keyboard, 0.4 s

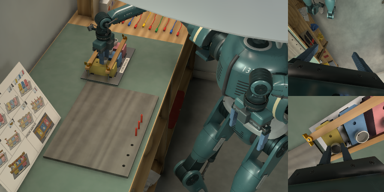R -140 1252 1658, 0 100 0, 49 0 87, 31. L 350 991 954, 0 100 0, 57 0 -82, 110. Base. Camera 1336, 2 66 75, 100 -4 0

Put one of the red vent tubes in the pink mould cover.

R> r1 z15
